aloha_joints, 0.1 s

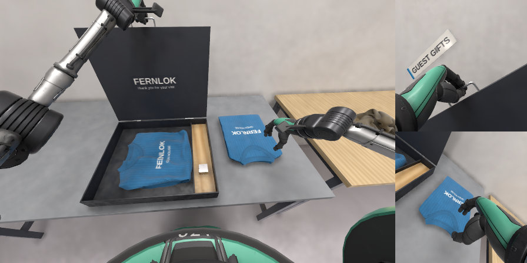R joints -24 78 14 132 49 -59 45, 406 -313 204, 1 0 -100, 100 1 1, 54, tips 15 12 124, 24 81 125, 6 81 125, -10 40 66, -22 39 59. L joints 79 25 -50 69 10 -45 47, 772 172 526, 77 1 -64, -64 -2 -77, 0, tips 14 -43 123, 22 -50 125, 4 -50 124, -13 -48 121, -29 -54 109. Torso joints 355. Base. Camera 96 -4 611, 67 -3 -74, -5 -100 0
[1.378, 0.440, -0.870, 1.208, 0.176, -0.785, 0.823, 0.00, 0.014, -0.043, 0.123, 0.022, -0.050, 0.125, 0.004, -0.050, 0.124, -0.013, -0.048, 0.121, -0.029, -0.054, 0.109, -0.412, 1.361, 0.239, 2.297, 0.847, -1.036, 0.781, 0.56, 0.015, 0.012, 0.124, 0.024, 0.081, 0.125, 0.006, 0.081, 0.125, -0.010, 0.040, 0.066, -0.022, 0.039, 0.059, 0.355, 0.000, 0.000, 0.000]

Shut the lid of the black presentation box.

[1.341, 0.505, -0.847, 1.372, 0.186, -0.881, 0.833, 0.00, 0.018, -0.064, 0.113, 0.020, -0.040, 0.120, 0.005, -0.047, 0.122, -0.013, -0.048, 0.121, -0.027, -0.052, 0.109, -0.421, 1.350, 0.251, 2.301, 0.843, -1.041, 0.775, 0.56, 0.015, 0.012, 0.124, 0.024, 0.080, 0.125, 0.006, 0.081, 0.125, -0.010, 0.040, 0.066, -0.021, 0.039, 0.059, 0.355, 0.000, 0.000, 0.000]
